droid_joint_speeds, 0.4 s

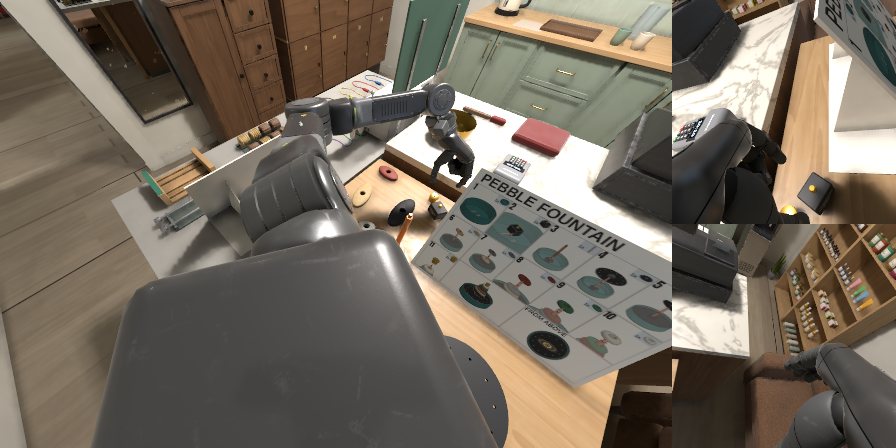R joints 121 27 -79 57 -99 93 -151, 584 -208 544, 0 0 -100, 100 0 0, 96, tips 15 -12 123, 21 106 124, 4 106 125, -13 107 122, -28 104 102. L joints 24 71 -21 88 100 -66 -27, 438 429 135, -11 -18 -98, -86 51 1, 36, tips 15 -12 125, 15 -82 126, 6 -44 74, -10 -40 66, -21 -39 59. Torso joints 385. Base. Head 75 56. Camera 11 70 605, 14 53 -83, 96 -26 0

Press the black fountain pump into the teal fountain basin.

[0.00, 0.00, 0.00, 0.00, 0.00, 0.00, 0.00, 0.00, 0.000, 0.000, 0.000, 0.000, 0.000, 0.000, 0.000, 0.000, 0.000, 0.000, 0.000, 0.000, 0.000, 0.000, 0.000, -0.39, 0.10, -0.11, 0.37, -0.69, 0.79, 1.42, 0.61, 0.000, 0.000, 0.000, 0.000, 0.000, 0.000, 0.000, 0.000, 0.000, 0.000, 0.000, 0.000, 0.000, 0.000, 0.000, 0.000, 0.000, 0.000, 0.000, 0.00, 0.00]
